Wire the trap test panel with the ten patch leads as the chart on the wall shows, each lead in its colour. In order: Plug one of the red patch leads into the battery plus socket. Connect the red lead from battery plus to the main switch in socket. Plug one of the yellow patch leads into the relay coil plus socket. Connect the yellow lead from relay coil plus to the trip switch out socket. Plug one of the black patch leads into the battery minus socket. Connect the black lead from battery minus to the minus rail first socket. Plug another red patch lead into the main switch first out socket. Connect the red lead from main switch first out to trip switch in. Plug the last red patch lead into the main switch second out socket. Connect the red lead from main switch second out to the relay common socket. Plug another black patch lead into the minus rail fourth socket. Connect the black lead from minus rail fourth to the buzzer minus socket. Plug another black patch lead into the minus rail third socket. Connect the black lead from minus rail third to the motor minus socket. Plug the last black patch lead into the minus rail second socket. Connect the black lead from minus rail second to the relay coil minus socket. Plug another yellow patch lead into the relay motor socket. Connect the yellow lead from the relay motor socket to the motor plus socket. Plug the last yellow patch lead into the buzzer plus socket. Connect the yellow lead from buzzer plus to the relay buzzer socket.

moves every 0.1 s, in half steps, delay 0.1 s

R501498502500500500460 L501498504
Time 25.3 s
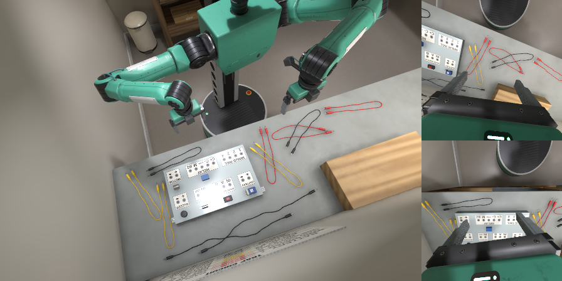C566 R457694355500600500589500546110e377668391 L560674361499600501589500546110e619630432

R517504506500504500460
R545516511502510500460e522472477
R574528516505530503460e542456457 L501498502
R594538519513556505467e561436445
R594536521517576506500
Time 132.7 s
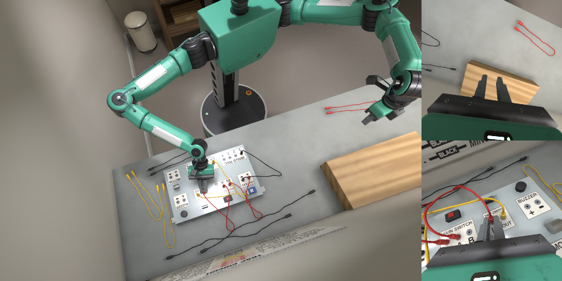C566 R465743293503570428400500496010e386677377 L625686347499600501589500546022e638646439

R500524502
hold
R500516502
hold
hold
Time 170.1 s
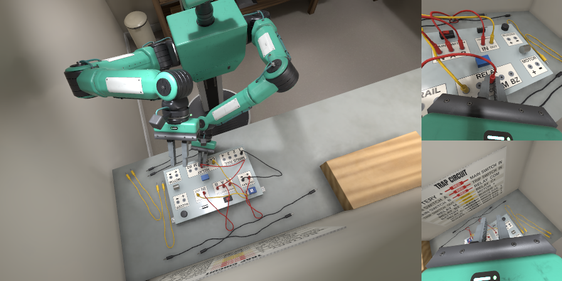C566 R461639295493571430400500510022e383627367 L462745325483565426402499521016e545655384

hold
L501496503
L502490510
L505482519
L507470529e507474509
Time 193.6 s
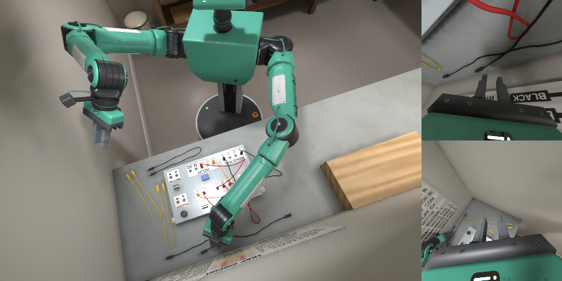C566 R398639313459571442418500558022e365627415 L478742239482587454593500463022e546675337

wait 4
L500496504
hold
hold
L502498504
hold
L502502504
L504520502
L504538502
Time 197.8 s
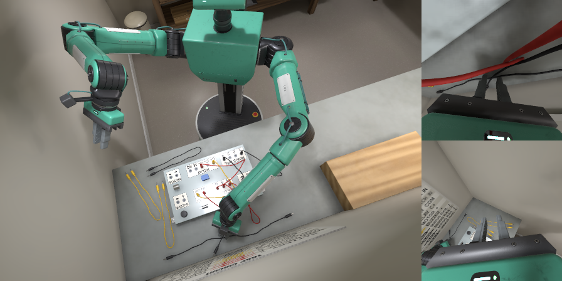C566 R398640313459571442418500558022e365627414 L485754248482587454593500464022e558673337

L502450504
L502450502
L502458502
L500474502
hold
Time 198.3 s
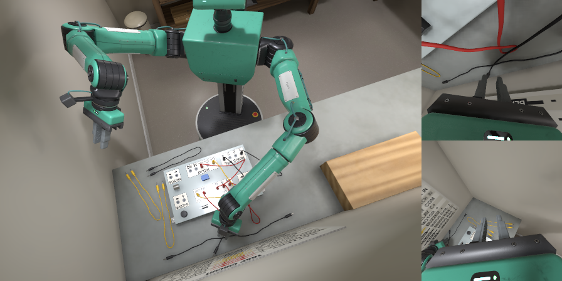C566 R398639313459571442418500558022e365627415 L486742248482587454593500463022e559668338

hold
hold
hold
hold
hold
L492498487492506503497
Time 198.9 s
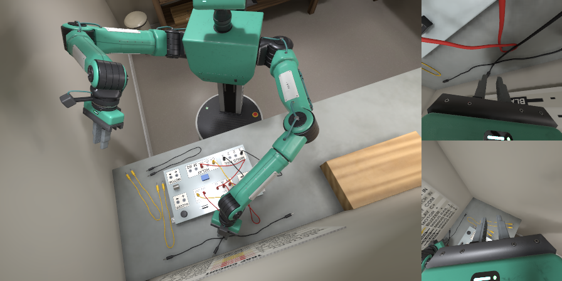C566 R398639313459571442418500558022e365627415 L486742248482587454593500463022e559667338

L482498468485510508500
L473496455473516513500
L468494449468520516500
L473494459473518513500
L481494470483510508500
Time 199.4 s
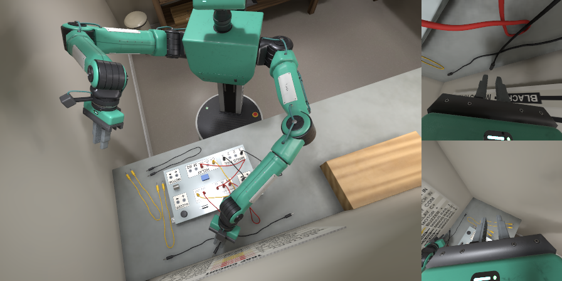C566 R398639313459571442418500558022e365627414 L480742239470576443589500454019e558673337

L490496485
hold
L502496504498500500500
L502496504
hold
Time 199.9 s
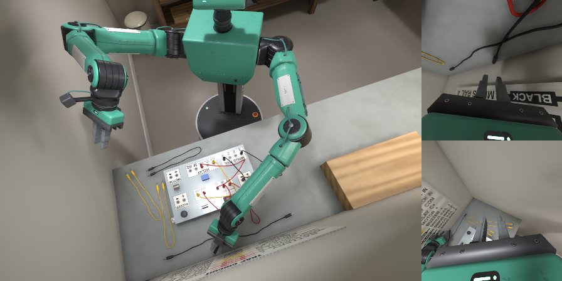C566 R398639313459571442418500558022e365627415 L477742235465571439586500450019e557676336

hold
hold
L500508502498502502500
L500520500496502502500
L502534498492504505500
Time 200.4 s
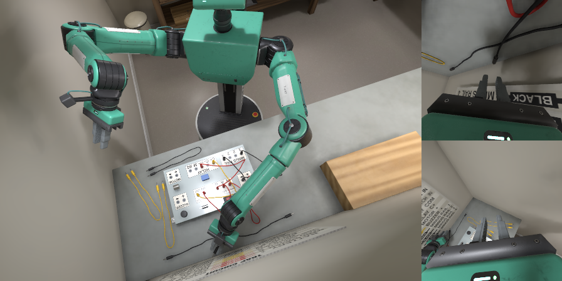C566 R398639313459571442418500558022e365627415 L477743235463570438586500449019e557676336

L500536496491506507500
L502532498493506507500
L500518500e492518499
L500508502e488506499
L498500504498500500500e490504499
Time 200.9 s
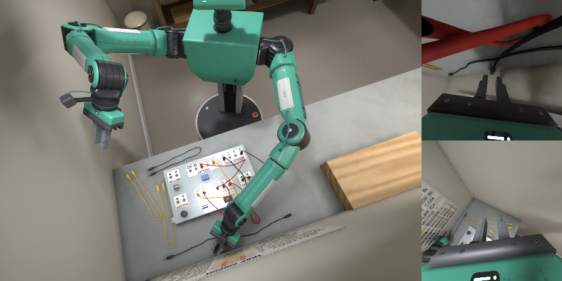C566 R398639313459571442418500558022e365627415 L477751233458565436584501446019e557683336

Le496508498
L502498504
hold
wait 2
L502500504
L500504504
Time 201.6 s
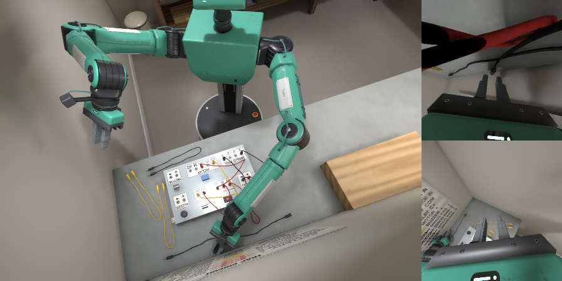C566 R398639313459571442418500558022e365627415 L477751233458564436584500446019e557682336

L500508504
L500510504
L500510504
L500508504
L500506504
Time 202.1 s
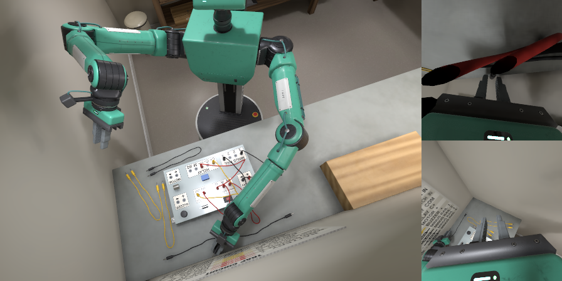C566 R398639313459571442418500558022e365627415 L477754233458564436584500446019e556684336

hold
L501500506
hold
hold
L502498504500502498500
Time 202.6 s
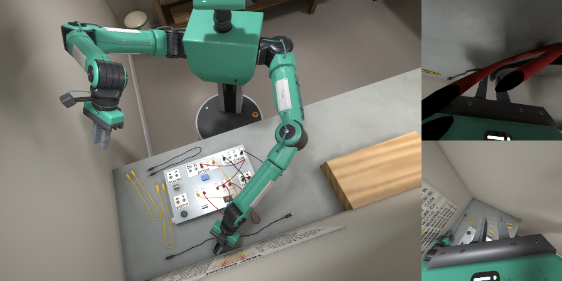C566 R398639313459571442418500558022e365627415 L477755233458564436584500446019e556685336

L502500504500502498481
hold
L500500504
hold
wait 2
L499470506
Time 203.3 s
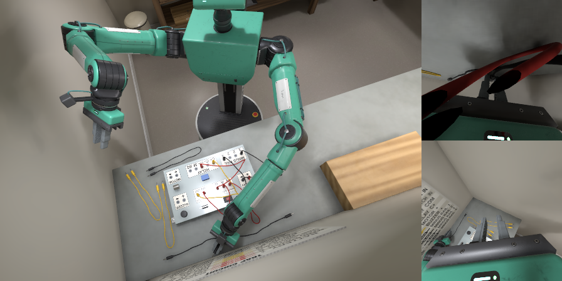C566 R398639313459571442418500558022e365627415 L477755233458565436584500445011e556685336

L497438510
L496402515500498504500
L492388519507494509500
L483390524527480527500
L476408533547466545500
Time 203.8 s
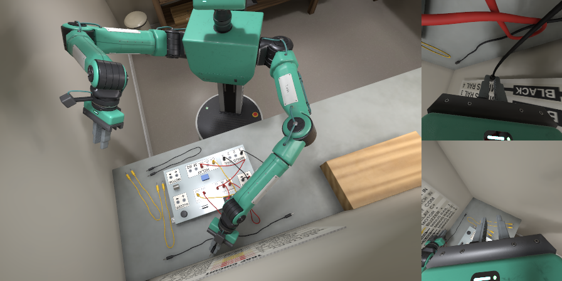C566 R398639313459571442418500558022e365627415 L475735236457565437585506448011e560674337

L467426544558456554500
L460438553563452555500
L451456562566450551500
L445468569570448548500
L440482573571446542500e474486503
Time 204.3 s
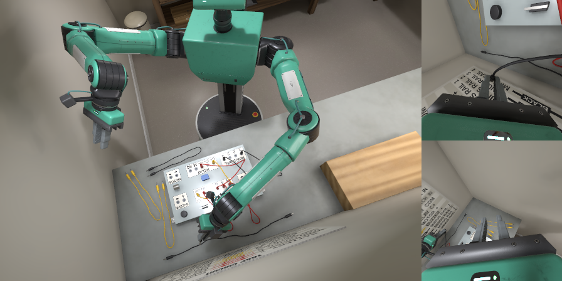C566 R398639313459571442418500558022e365627415 L465719249448573456579561507011e561667338

L438492575573446538500e470490501
L438500577574444534500e466494500
L442502575574444532500e470498499
L444506573575444526500
L446512571575446522500
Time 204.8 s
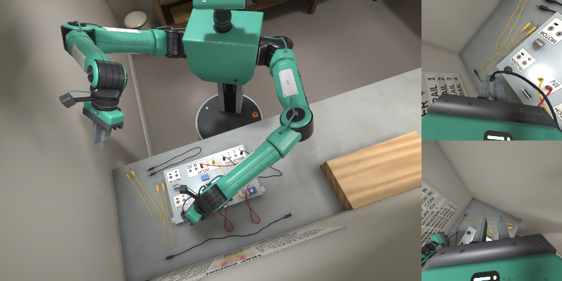C566 R398639313459571442418500558022e365627414 L448718268440577479535549579011e555663338

L451522564572448516500
L460530555562456511500
L470540542541470507500
L479548531521486504500
L488552519
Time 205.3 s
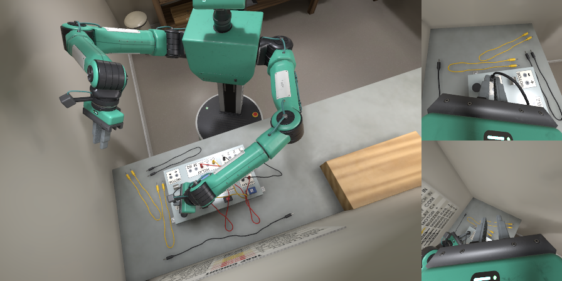C566 R398640313459571442418500558022e365627414 L437726282436577496497502600011e548666338

L493548511502498500500
L499538506
L500524504
L502512504
hold
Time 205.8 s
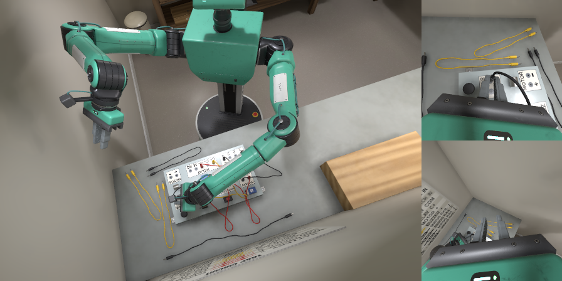C566 R398640313459571442418500558022e365627415 L435736284436577497495500600011e546672337

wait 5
L500508504498500502500
L498520504
L500524502500500502500
L502520500500500502500
L502518502
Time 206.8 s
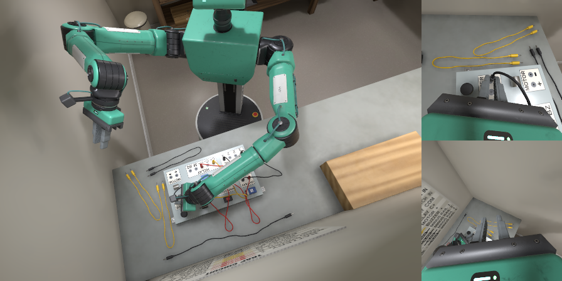C566 R398639313459571442418500558022e365627415 L435741284435576497496500600011e546675337

L502516504
L502518504
L502522504
L502522504e486512500
L500526504
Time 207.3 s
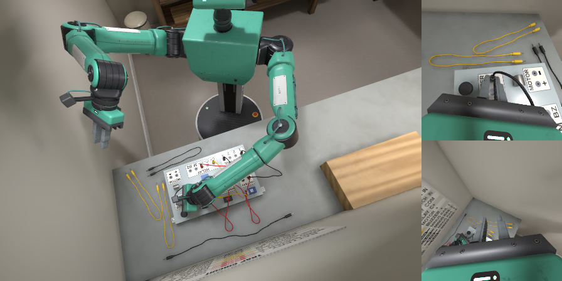C566 R398639313459571442418500558022e365627414 L435744284434575496495501600011e546678337

L500526504
hold
hold
L502506504
L502496504
L500494504
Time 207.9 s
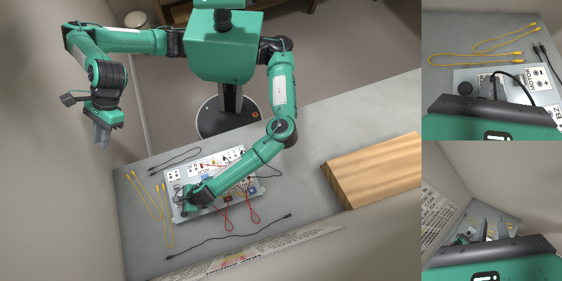C566 R398639313459571442418500558022e365627414 L435745284434575496495501600011e546678337

hold
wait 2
L502494504
hold
L502496504
hold
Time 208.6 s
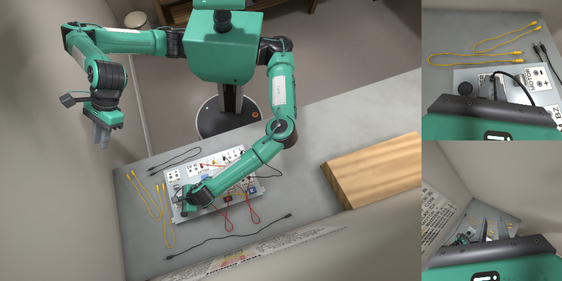C566 R398639313459571442418500558022e365627415 L435745284435576497495501600011e545677337

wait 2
L502496504500500500510
L502496504500500500507
hold
L508492501
L514482502
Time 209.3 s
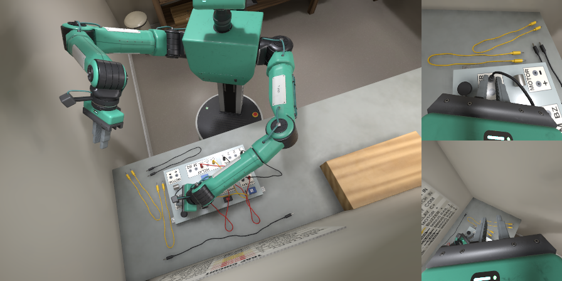C566 R398639313459571442418500558022e365627415 L435745284435576497495501600018e545676337

L525466503
L531458505
L533452504
L531448505
L523434507496506500500
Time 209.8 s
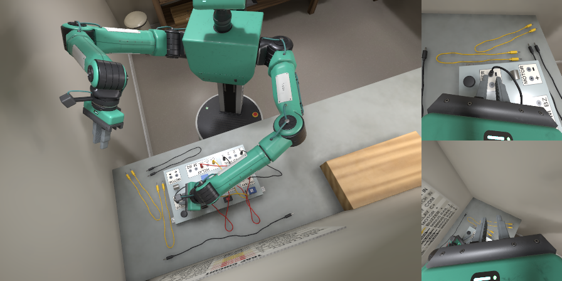C566 R398639313459571442418500558022e365627415 L440737285435576496495501600018e552671337

L515416510490512501504
L492424521468532500500
L470446534443554496500
L449468546429566496500e478484502
L441480549425570494500e472488503
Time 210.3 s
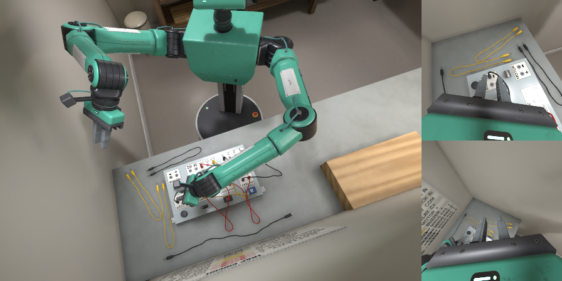C566 R398639313459571442418500558022e365627415 L441720289435575494518523596022e557662339

L439488551425570492500e466494502
L440494553426568490500e460494502
L438496553424566488500e456490505
L438496555424566488500e453486507
L440496555426566486500
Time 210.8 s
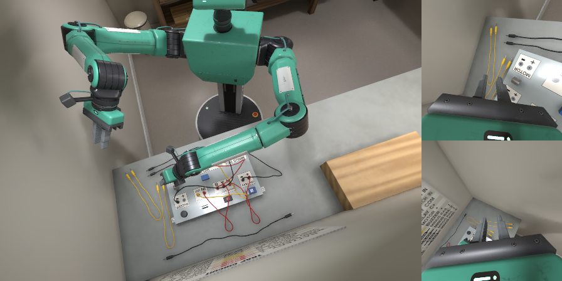C566 R398639313459571442418500558022e365627414 L424717302433573484566568532022e548657340

L442498553426564482500
L440500553423562480500
L441504551423562480500
L443512551425562478500e430476526
L449524546427558476500
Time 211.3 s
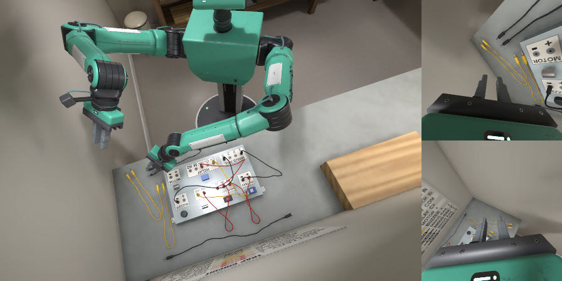C566 R398639313459571442418500558022e365627414 L407718316432569475568547444022e533651344

L453542544437550479500
L460560539454536485500
L473570527473520491500
L484574518
L495562509
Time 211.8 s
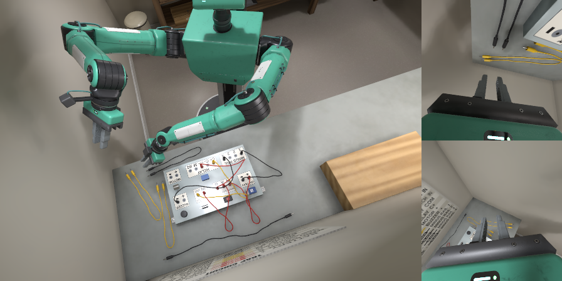C566 R398639313459571442418500558022e365627414 L395730326432566469542500409022e517651349

L499544506
L500524504
hold
hold
hold
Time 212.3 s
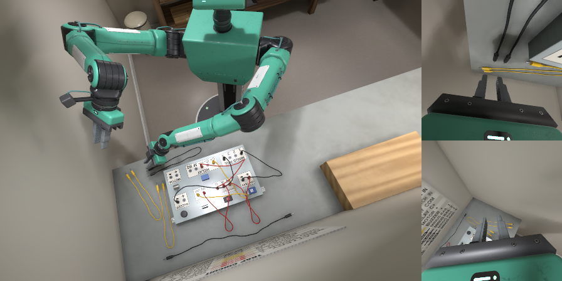C566 R398640313459571442418500558022e365627414 L394741327432566468542499409022e514660348

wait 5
L504498500
hold
hold
hold
L504520502500500502500
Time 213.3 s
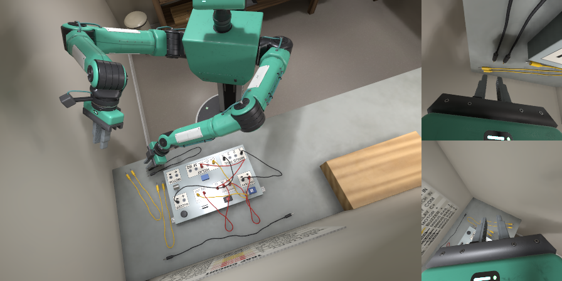C566 R398639313459571442418500558022e365627414 L394741327432566468542500409022e514660348

L504542502498500504500
L504550502
L504544502
L504534502
L502524502
